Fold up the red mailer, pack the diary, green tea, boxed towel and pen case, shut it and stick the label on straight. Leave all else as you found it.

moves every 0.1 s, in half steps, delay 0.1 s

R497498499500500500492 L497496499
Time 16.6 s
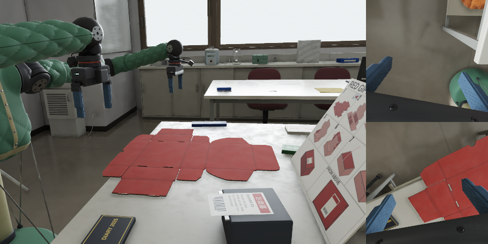C516 R434545452500600500539500592110e362505349 L489561626500600500462500408110e383532690

R521500488502494499500
R560506471504486498483
R585510459505482497500
R594510455505480497492
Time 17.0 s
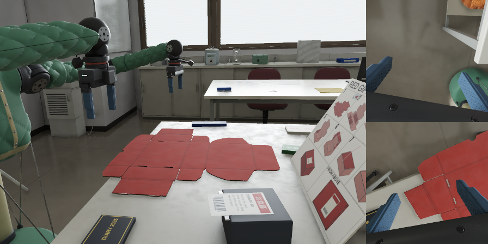C516 R440546449500600501534499594093e363507349 L489561626500600500462500408110e384532690

R595510457507478497500e530522521
R593508458507478497500e531518523
R569504467505484497500
R533502482
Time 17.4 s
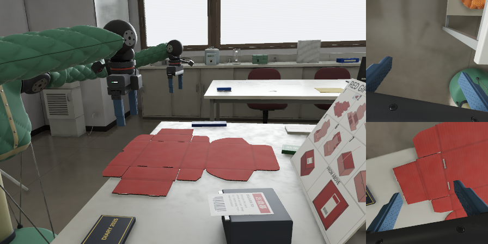C516 R462549439500600507518493598085e367511352 L489561626500600500462500408110e384532690

hold
hold
hold
hold
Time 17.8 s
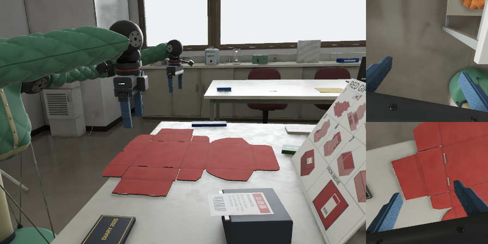C516 R464549438501600507517493598085e368512353 L489561626500600500462500408110e383532690

R497496499
R496494500
hold
hold
hold
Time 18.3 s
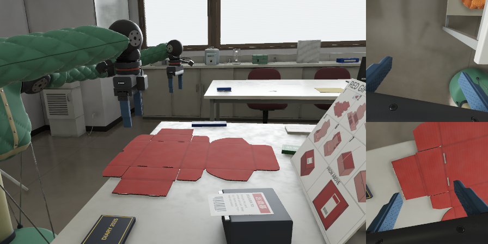C516 R464549438501600507517493598085e368512353 L489561626500600500462500408110e383532690

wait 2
L496496497
L498496496
L499496494499500498500
L498496492
L499498489501500497500
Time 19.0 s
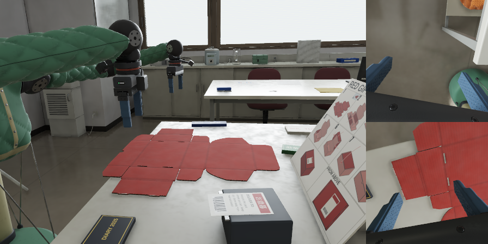C516 R464549438501600507517493598085e368512353 L489561625500600500462500408110e384532690

L499498489501500497500
L500498487498498496500
L499496485498498496500
L500496482498500496500
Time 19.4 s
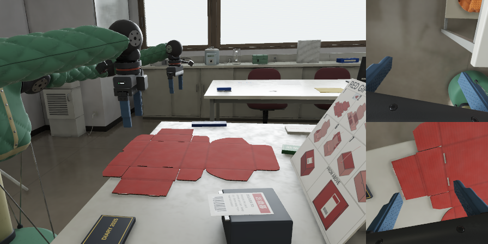C516 R464549438501600507517493598085e368512353 L490561623502600499463500407110e384531690

L500496482498500496500
L499498480498500496500
L501498479499498494500
L500498478499498494500
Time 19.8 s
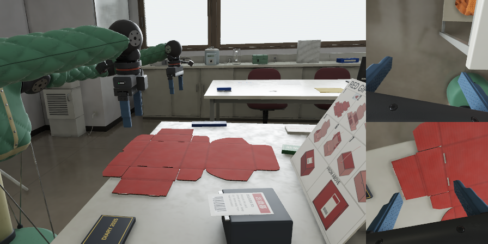C516 R464549438501600507517493598085e368512353 L490561619505600498463500407110e385531690

L500496478497500495500
L499496476497500495500
L500496473497498495500
L500498473497498495500
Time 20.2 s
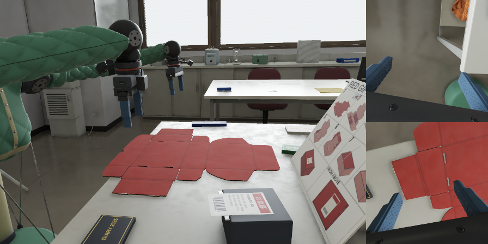C516 R464549438501600507517493598085e368512353 L491561614509600497463501407110e385530689

L500496473497498493500
L498496472497498493500
L498496472497498493500
L498496472497498493500
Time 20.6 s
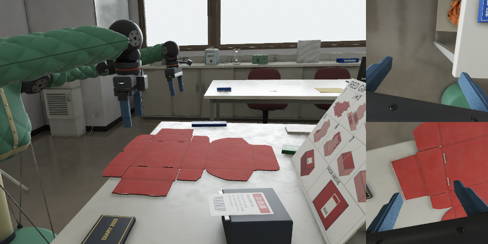C516 R464549438501600507517493598085e368512353 L491561608514599495465500406110e386529689

L497496470497498493500
L497496470495498494500
L497496470495498494500
L497496470495498494500
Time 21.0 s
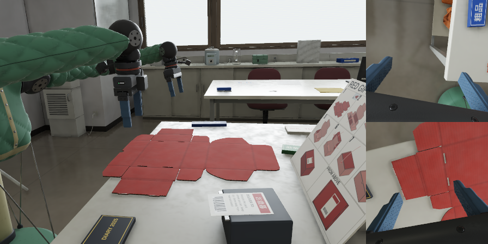C516 R464549438501600507517493598085e368512353 L491562603518598493466499406110e387528689

L494494469497498493500e509486496
L492494470494498492500e508490494
L493494472494498492500e507492497
L492496475495498494500e507494497
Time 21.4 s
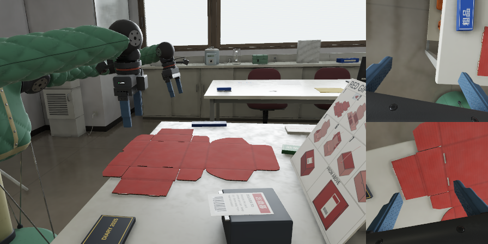C516 R464549438501600507517493598085e368512353 L491561597523597490468498405110e387527688

L490496474495498494500e507494497
L491496473493498495500e505494497
L491494471493498495500e497424499
Re508504507 L490494474493498495500e498436501
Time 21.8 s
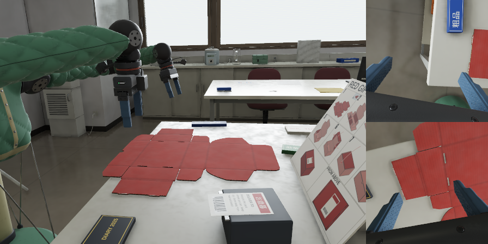C516 R464549438501600507517493598085e368512353 L490561591527595486469495405110e387528689

L486500471491496491500e492444502
L482510471489494492500e490462503
L482488467486492489500e487448504
L476494463485490487500e483450506
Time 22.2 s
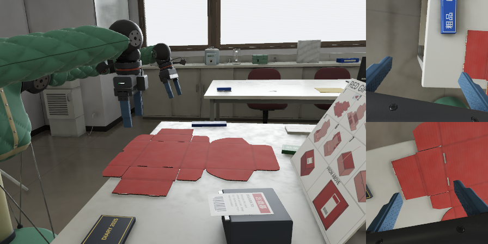C516 R464549438501600507517493598085e368512353 L490561588529595484469494405110e388526688

L472494460482490486500e479450508
L469492459481490487500e476448509
L468494460479490488500e472446511
L465494464479490488500e468450513
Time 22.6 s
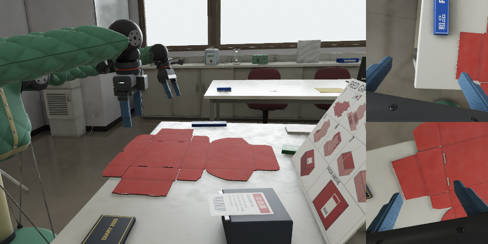C516 R464549438501600507517493598085e368512353 L488561583532593481470491405110e388525688

L462492467479490488500e468466513
L461498465480490490500e478506510
L465500464479492492500e486528509
L470502466481494493500e489530510
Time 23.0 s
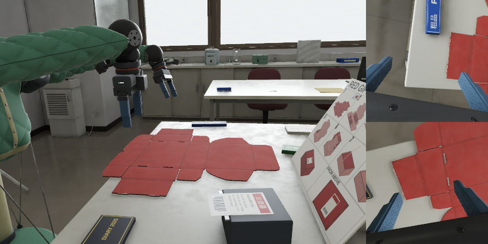C516 R464549438501600507517493598085e368512353 L485560579537589475474484405110e383515690

L475498470484496494500e495526504
L478496477488496497500e497518504
L482496482490496498500e501514502
L484498485492498497500e499512503
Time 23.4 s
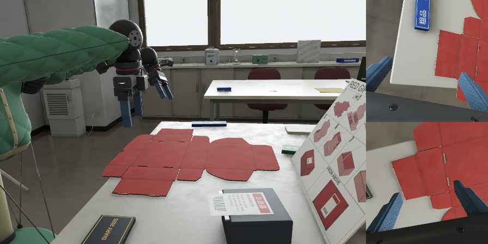C516 R464549438501600507517493598085e368512353 L480561574541585467477475406110e380517691

L484498485492498497500e499512503
L483498488491498500500e499514503
L485496487491498500500e501512502
L485496487491498500500e501512502
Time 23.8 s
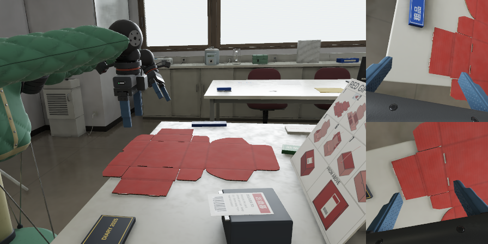C516 R464549438501600507517493598085e368512353 L477561572542583463478470407110e378517692

L485496487493498499500e503512501
L485496487493498499500e503514501
L485496487493498499500
L488498488493498499500
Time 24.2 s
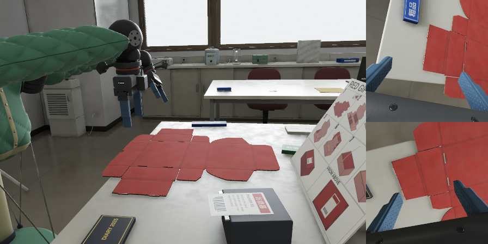C516 R464549438501600507517493598085e368512353 L475561569544580459479465409110e376518693

L489496490493498499500
L489496490493500499500e503514501
L488496493496500500500
L489496492496500500500
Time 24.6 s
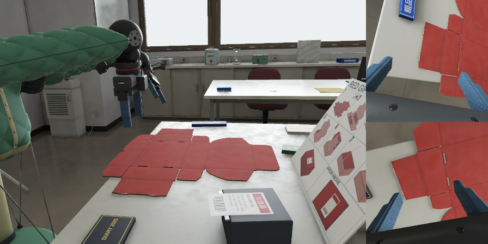C516 R464549438501600507517493598085e368512353 L473561567544578456480461410110e374518694

L490498494496498500500
L490498494496498500500
L491498495e508512498
L493496495497500499500e508514498
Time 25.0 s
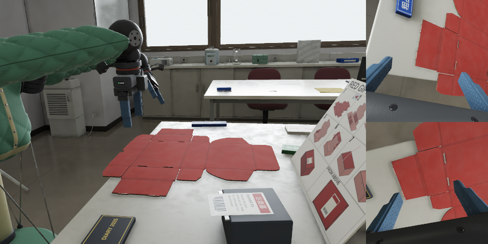C516 R464549438501600507517493598085e368512353 L471561566545577454481458412110e373518694

L495494494e507512501
L494496496497500499500
hold
hold
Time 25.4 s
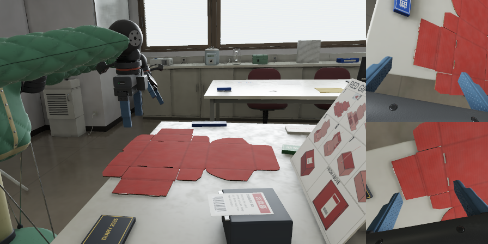C516 R464549438501600507517493598085e368512353 L470561565545576452481456412110e373519694

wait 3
L496494497
hold
hold
L498494496501500502492
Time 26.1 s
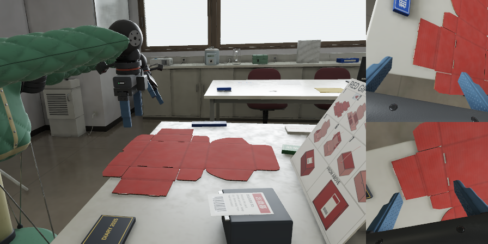C516 R464549438501600507517493598085e368512353 L470561565545575452481456412110e373519694

L506488475512502512500
L514480451522504523500
L520478435527506529491
L521476437529506528500e655580412
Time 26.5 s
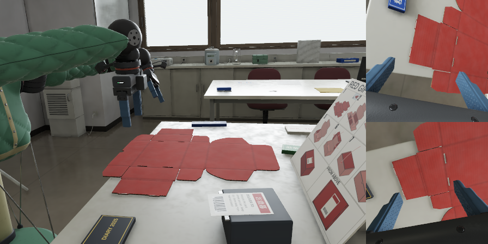C516 R464549438501600507517493598085e368512353 L472558558536584459483463409093e385525690

L519472438529508528500
L515472439529506528492
L518468436532506529500
L520466431533508531500
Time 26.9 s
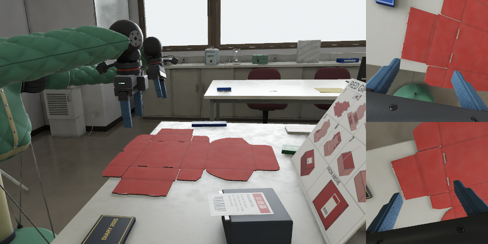C516 R464549439501600507517493598085e368512353 L477554546515596477485479403085e414538671

L518468436529508528500
L508480461519504517500
hold
hold
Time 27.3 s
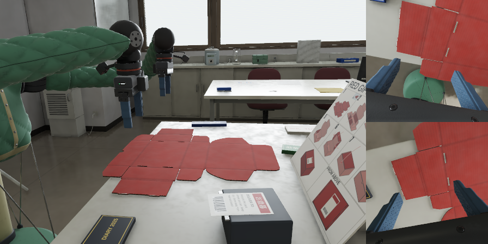C516 R464549438501600507517493598085e368512353 L480549536498600493483493402085e435542648

L496496502
R506510499500500500489 L505510491500500500489e505500493
R532548507 L526546470e514496482
R557584517500500500487 L546580453500500500479e522514467
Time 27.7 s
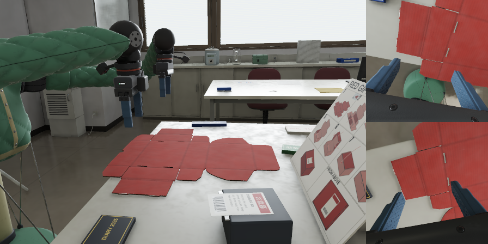C516 R465550439501600507517493598074e368512353 L481551535498600493483493402080e436541647

R568602521 L556596446e528534453
R568598521499500498491 L552598446499500498491
R558594519 L544594452
R544588514 L535588461
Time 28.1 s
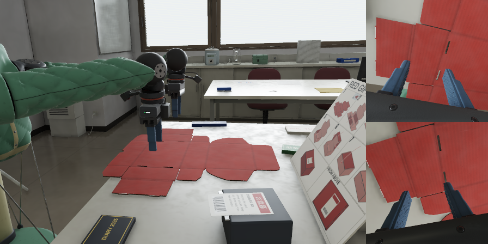C516 R479572443500600507517493598055e378521361 L493571524498600493483493402055e440545640

R526582508 L521582474
R510572502 L509574487
R500550500 L502548495
R500524500 L499524498
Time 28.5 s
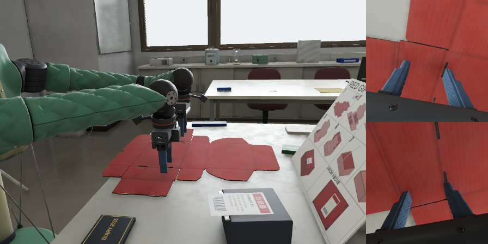C516 R484589445501600506517494598055e382530365 L497589520498600493483493402055e442553635

R497514499 L497514499
R497514499 L497514499
L497508499
hold
